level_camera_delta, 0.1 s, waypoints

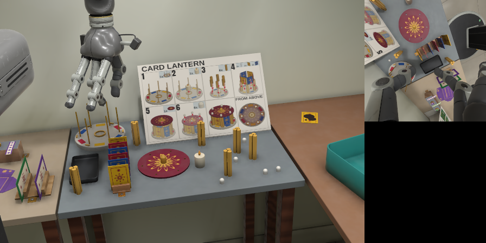R -223 470 1082, -3 100 -9, -39 -10 -92, 44, tips 0 -35 175, 30 125 157, 0 32 178, -30 125 157. Camera 688, -3 46 89, 100 6 0

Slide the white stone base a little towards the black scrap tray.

R474517543499482501499t500501500i500500500m500500500r500500500
